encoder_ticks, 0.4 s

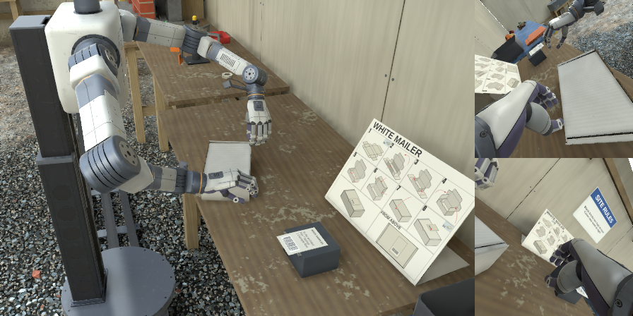R joints 24 75 -82 120 -56 -62 120, 455 -329 107, 66 -7 -75, 75 3 66, 30, tips 15 25 124, 21 70 125, 4 70 125, -12 71 122, -27 73 109. L joints 71 22 -90 77 105 -52 -42, 534 -24 121, -11 -2 -99, -5 100 -2, 32, tips 15 -23 125, 21 -70 126, 4 -71 125, -12 -71 122, -27 -73 109. Torso joints 762. Base. Camera 227 -1377 883, 16 84 -52, 98 -18 1
2322,2898,1111,3419,1413,1340,3413,30,15,25,124,21,70,125,4,70,125,-12,71,122,-27,73,109,2856,2299,1023,2920,3238,1460,1569,32,15,-23,125,21,-70,126,4,-71,125,-12,-71,122,-27,-73,109,762,0,0,2048

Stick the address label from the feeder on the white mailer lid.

2268,2893,1109,3106,1064,1267,3793,32,15,23,124,21,70,125,4,70,125,-12,71,122,-27,73,109,2875,2366,999,3048,3201,1480,1579,32,15,-23,125,21,-70,126,4,-71,125,-12,-71,121,-27,-73,109,763,0,0,2048
